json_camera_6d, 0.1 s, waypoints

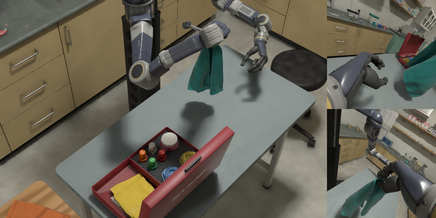R 190 -270 1781, -3 39 92, 41 -83 37, 0, tips 16 43 122, 24 57 125, 6 55 124, -10 43 56, -22 42 51. L 373 -189 2019, -71 70 4, -55 -59 59, 33, tips 15 -23 124, 24 -71 126, 7 -71 126, -10 -40 66, -21 -39 60. Base. Camera 2353, 0 -67 -74
{"right": {"position": [0.190, -0.270, 1.781], "rotation": [-0.911, -0.390, 0.135, 0.411, -0.835, 0.365], "gripper": 0.000, "thumb": [0.016, 0.043, 0.122], "index": [0.024, 0.057, 0.125], "middle": [0.006, 0.055, 0.124], "ring": [-0.010, 0.043, 0.056], "little": [-0.022, 0.042, 0.051]}, "left": {"position": [0.373, -0.189, 2.019], "rotation": [-0.439, -0.399, -0.805, -0.552, -0.588, 0.592], "gripper": 0.033, "thumb": [0.015, -0.023, 0.124], "index": [0.024, -0.071, 0.126], "middle": [0.007, -0.071, 0.126], "ring": [-0.010, -0.040, 0.066], "little": [-0.021, -0.039, 0.060]}, "base": [0.000, 0.000, 0.000]}

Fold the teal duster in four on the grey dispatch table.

{"right": {"position": [0.185, -0.273, 1.783], "rotation": [-0.941, -0.330, 0.082, 0.334, -0.855, 0.396], "gripper": 0.000, "thumb": [0.018, 0.057, 0.116], "index": [0.022, 0.047, 0.121], "middle": [0.006, 0.048, 0.121], "ring": [-0.011, 0.042, 0.056], "little": [-0.021, 0.040, 0.053]}, "left": {"position": [0.337, -0.171, 2.007], "rotation": [-0.269, -0.488, -0.830, -0.619, -0.573, 0.537], "gripper": 0.033, "thumb": [0.015, -0.023, 0.124], "index": [0.024, -0.070, 0.125], "middle": [0.007, -0.070, 0.126], "ring": [-0.010, -0.041, 0.066], "little": [-0.021, -0.039, 0.060]}, "base": [0.000, 0.000, 0.000]}
